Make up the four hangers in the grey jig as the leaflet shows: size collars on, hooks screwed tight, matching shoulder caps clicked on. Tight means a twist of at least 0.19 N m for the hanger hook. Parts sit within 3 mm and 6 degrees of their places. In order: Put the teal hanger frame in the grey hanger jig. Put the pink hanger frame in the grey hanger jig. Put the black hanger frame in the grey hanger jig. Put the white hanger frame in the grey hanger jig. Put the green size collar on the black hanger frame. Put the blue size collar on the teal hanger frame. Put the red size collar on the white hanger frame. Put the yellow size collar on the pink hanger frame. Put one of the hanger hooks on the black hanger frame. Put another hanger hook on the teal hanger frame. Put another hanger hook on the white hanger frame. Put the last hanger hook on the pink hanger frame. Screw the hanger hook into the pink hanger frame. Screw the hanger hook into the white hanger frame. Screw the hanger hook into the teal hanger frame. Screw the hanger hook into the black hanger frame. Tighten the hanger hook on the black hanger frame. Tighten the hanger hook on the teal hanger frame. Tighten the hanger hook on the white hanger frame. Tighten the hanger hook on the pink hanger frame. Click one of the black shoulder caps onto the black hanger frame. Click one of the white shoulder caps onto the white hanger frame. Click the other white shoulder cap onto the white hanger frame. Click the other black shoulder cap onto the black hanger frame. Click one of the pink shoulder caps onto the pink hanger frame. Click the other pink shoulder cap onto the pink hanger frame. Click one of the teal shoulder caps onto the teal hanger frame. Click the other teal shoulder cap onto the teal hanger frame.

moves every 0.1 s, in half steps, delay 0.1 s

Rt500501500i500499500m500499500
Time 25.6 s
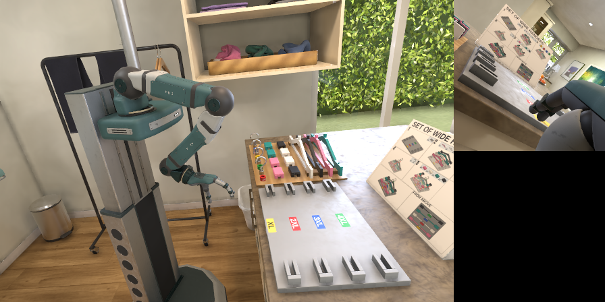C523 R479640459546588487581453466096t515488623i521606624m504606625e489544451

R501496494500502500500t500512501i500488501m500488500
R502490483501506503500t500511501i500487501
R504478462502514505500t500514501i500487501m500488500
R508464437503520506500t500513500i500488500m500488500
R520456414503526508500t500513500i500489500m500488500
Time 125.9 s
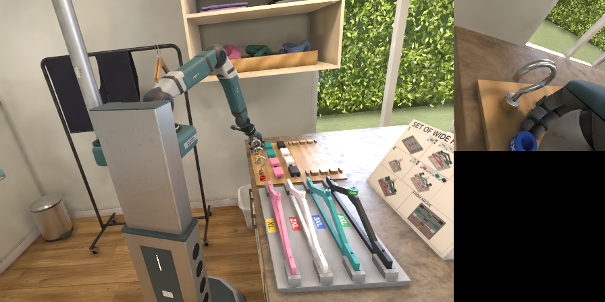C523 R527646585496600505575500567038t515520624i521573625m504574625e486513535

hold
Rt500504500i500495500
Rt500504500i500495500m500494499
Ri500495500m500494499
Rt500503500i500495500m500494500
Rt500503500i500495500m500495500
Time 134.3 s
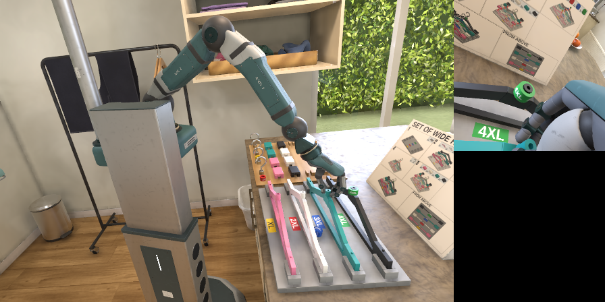C523 R570618421498600506589505454009t516534623i521555624m504560624e494495450

R499500502
Rt499502500i500498500
Rm500498500
hold
Rt500501500i500500499m500499500
Rt500499500i500501500m500501500
Rt500497500i500504500m500504500
Rt500495500i500506501m500506500
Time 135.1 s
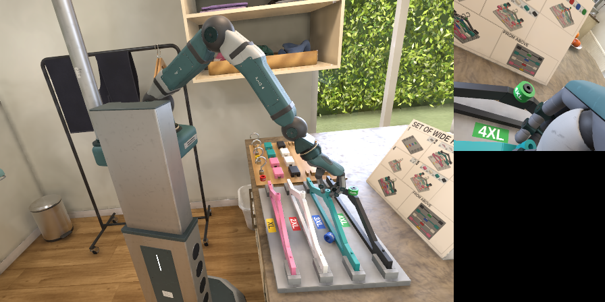C523 R570618421498600506589505454009t516533624i521555624m504559625e494495450

Rt500488500i500516501m500514500
Rt500490500m500515500
Ri500511500m501514500
Ri500505500m500505500
Rm500499501
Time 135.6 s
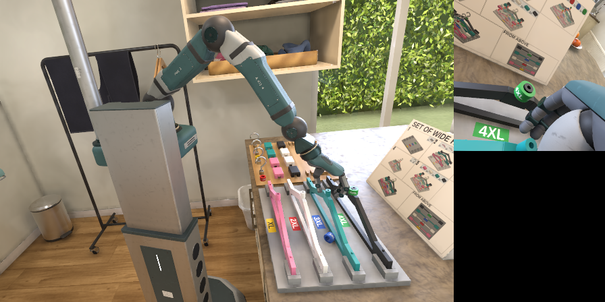C523 R570618421498600506589505454036t515522624i521571625m504575625e494495450

R500498500t500499500m500496501
R500490500
R500480500
R500466500
R500456500
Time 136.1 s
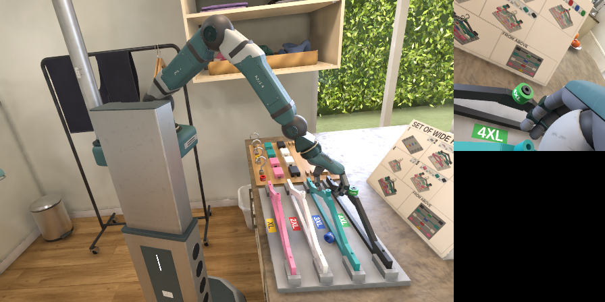C523 R570616421498600506589505454037t515521624i521573625m504573625e493493451

R501456503509512500500
R500464504521528502500
R502472505529540504500
R501478507531544505500
R500482509530546507500
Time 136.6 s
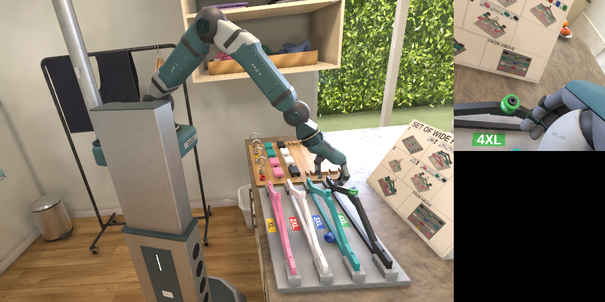C523 R570606422498598518580512441037t515521624i521573625m504573625e489488452

R500484509530548507500
R500486509529550509500
R500486509527548509500
R500488509521540507500
R499490506515530506500
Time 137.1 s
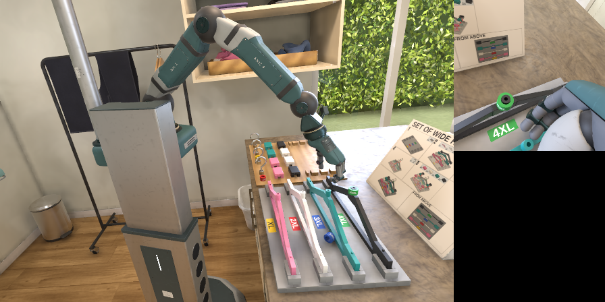C523 R570602425505590543547535419037t515521624i521573625m504573625e489488453

R498494504507516504500
R500498500502506501500
hold
R500500500500500500500
hold
